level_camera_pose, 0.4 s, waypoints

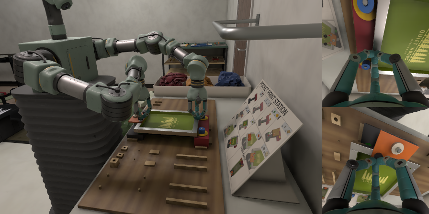R -113 408 865, 1 100 1, 39 -1 92, 0, tips 0 -7 144, 8 6 141, -7 5 142. L 147 424 866, 0 100 0, -91 0 -40, 0, tips 0 4 146, 5 -5 146, -5 -5 146. Base. Camera 521, -2 39 92, 100 6 0
R472602466501600501539499592000t500500500i500500500m500500500 L537606467500600500409500460000t500500500i500500500m500500500 B500500500

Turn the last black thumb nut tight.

R471604466500600500501500600033t500480503i515507506m484509504 L537607467500600500408500460023t500480488i476515481m524515481
